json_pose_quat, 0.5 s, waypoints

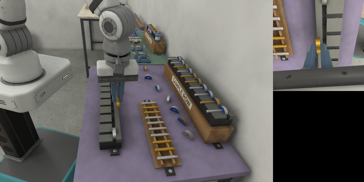R 511 -94 83, -1 2 -100, -90 -44 0, 9. Camera 653 -493 404, -17 81 -57, 97 25 7
{"arm": {"position": [0.511, -0.094, 0.083], "rotation": [0.004, -0.848, 0.530, 0.008], "gripper": 0.009}}

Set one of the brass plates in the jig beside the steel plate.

{"arm": {"position": [0.519, -0.153, 0.071], "rotation": [0.001, -0.836, 0.548, 0.004], "gripper": 0.000}}
